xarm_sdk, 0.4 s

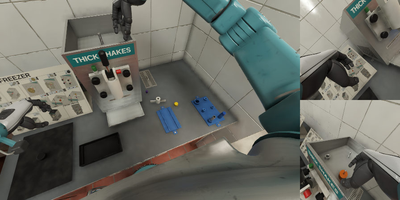R 585 -77 1149, -11 31 -94, 94 35 1, 29, tips 15 16 124, 15 78 126, 6 43 74. L 449 278 969, 31 -5 -95, -94 16 -31, 36, tips 16 -21 124, 24 -72 125, 6 -72 125. Base. Camera 138 -25 1344, 53 -20 -82, -35 -94 0
right.set_servo_cartesian([585.1, -76.6, 1148.7, 179.4, -19.4, 110.5])
right.set_gripper_position(258)
right.move_thumb(15.3, 16.3, 124.4)
right.move_index(15.1, 77.6, 125.7)
right.move_middle(6.2, 43.3, 74.2)
left.set_servo_cartesian([449.4, 277.7, 968.5, -161.9, 0.0, -99.9])
left.set_gripper_position(315)
left.move_thumb(15.7, -21.3, 124.5)
left.move_index(24.1, -71.6, 125.0)
left.move_middle(6.4, -72.2, 124.8)
base.move(0.0, 0.0, 0.0)

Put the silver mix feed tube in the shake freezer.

right.set_servo_cartesian([525.5, -99.5, 1194.7, 179.6, -19.8, 127.9])
right.set_gripper_position(259)
right.move_thumb(15.3, 15.7, 124.4)
right.move_middle(6.3, 43.4, 73.8)
left.set_servo_cartesian([449.2, 277.7, 968.4, -161.9, 0.0, -99.9])
left.move_thumb(16.0, -21.0, 124.4)
left.move_middle(6.5, -72.4, 124.8)
